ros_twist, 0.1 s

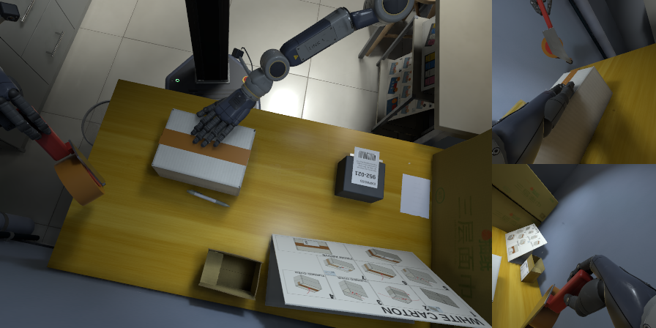R 567 -303 1104, 49 33 -81, 62 52 59, 17, tips 16 28 124, 23 60 125, 5 59 125, -11 43 56, -22 42 51. L 440 34 822, 18 -23 -96, -59 76 -29, 30, tips 55 -104 74, 27 -143 97, 4 -153 102, -18 -144 98, -40 -123 85. Base. Camera 810 31 1645, -29 8 -95, 5 100 7

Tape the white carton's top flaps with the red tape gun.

right_twist: {linear: {x: 0.061, y: 0.045, z: -0.012}, angular: {x: -0.38, y: 0.16, z: -0.55}}
right_gripper: {position: 0.002}
right_thumb: {thumb_x: -0.015, thumb_y: 0.012, thumb_z: -0.009}
right_index: {index_x: 0.000, index_y: 0.000, index_z: 0.000}
right_middle: {middle_x: -0.003, middle_y: 0.013, middle_z: 0.010}
right_ring: {ring_x: 0.000, ring_y: 0.000, ring_z: 0.000}
right_little: {little_x: 0.000, little_y: 0.000, little_z: 0.000}
left_twist: {linear: {x: 0.000, y: 0.000, z: 0.000}, angular: {x: 0.00, y: 0.00, z: 0.00}}
left_gripper: {position: 0.015}
left_thumb: {thumb_x: 0.000, thumb_y: 0.000, thumb_z: 0.000}
left_index: {index_x: 0.000, index_y: 0.000, index_z: 0.000}
left_middle: {middle_x: 0.000, middle_y: 0.000, middle_z: 0.000}
left_ring: {ring_x: 0.000, ring_y: 0.000, ring_z: 0.000}
left_little: {little_x: 0.000, little_y: 0.000, little_z: 0.000}
cmd_vel: {linear: {x: 0.000, y: 0.000}, angular: {z: 0.00}}
